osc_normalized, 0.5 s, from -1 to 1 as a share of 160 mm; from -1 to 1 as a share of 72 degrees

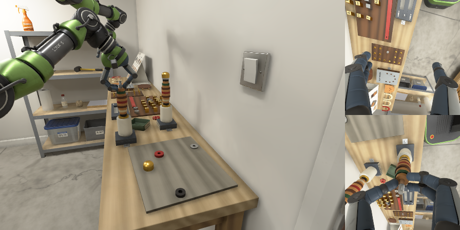R 489 124 213, 10 13 -99, -99 10 -8, 15, tips 0 -16 129, 12 16 130, -12 15 131. L 533 707 297, 0 0 -100, -100 0 0, 126, tips 0 75 145, 12 -74 147, -12 -74 147. Base. Camera 385 -601 383, 37 86 -36, 92 -40 0

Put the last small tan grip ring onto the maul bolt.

[0.000, 0.000, 0.000, 0.000, 0.000, 0.000, 0.55, 0.000, -0.083, 0.013, 0.000, 0.081, 0.013, 0.000, 0.075, 0.007, 0.000, 0.000, 0.000, 0.000, 0.000, 0.000, -1.00, 0.000, 0.000, 0.000, 0.000, 0.000, 0.000, 0.000, 0.000, 0.000, 0.000, 0.000, 0.000]
